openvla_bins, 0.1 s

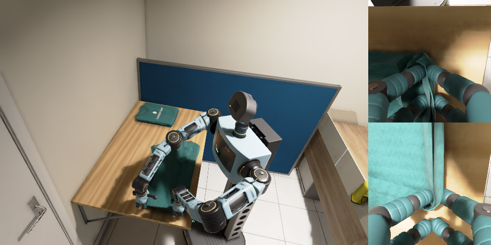R -243 482 1326, -6 70 71, -19 69 -70, 1, tips 18 -4 129, 19 13 132, -19 8 130, -19 -4 127. L -31 520 1306, -5 70 71, -19 69 -69, 0, tips 19 4 132, 19 -12 132, -19 -7 132, -19 9 131. Base. Camera 1259, 8 -78 -62

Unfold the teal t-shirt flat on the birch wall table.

128 130 128 129 128 128 0 128 128 128 128 128 128 128 128 128 128 128 128 128 130 129 128 128 128 0 128 128 128 128 128 128 128 128 128 128 128 128 128 128 128
